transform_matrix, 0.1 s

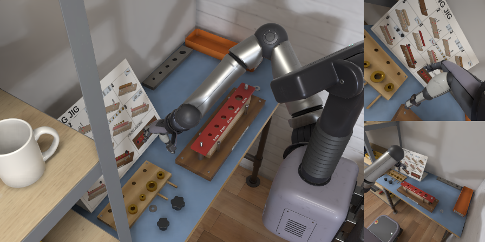R 502 -88 147, 0 -1 -100, 100 -6 0, 81, tips 13 -11 103, 20 88 105, 5 90 105, -8 34 55. Base. Camera 77 567 1113, 31 -59 -74, -88 -47 0
matrix: 0.062 0.998 -0.004 0.502 0.998 -0.062 -0.013 -0.088 -0.013 -0.003 -1.000 0.147; gripper: 0.081; thumb: 0.013 -0.011 0.103; index: 0.020 0.088 0.105; middle: 0.005 0.090 0.105; ring: -0.008 0.034 0.055
base: 0.000 0.000 0.000

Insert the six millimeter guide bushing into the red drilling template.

matrix: 0.062 0.998 -0.002 0.501 0.998 -0.062 -0.010 -0.089 -0.010 -0.002 -1.000 0.147; thumb: 0.013 -0.010 0.103; index: 0.020 0.089 0.105; ring: -0.008 0.034 0.056
base: 0.010 0.021 -0.001
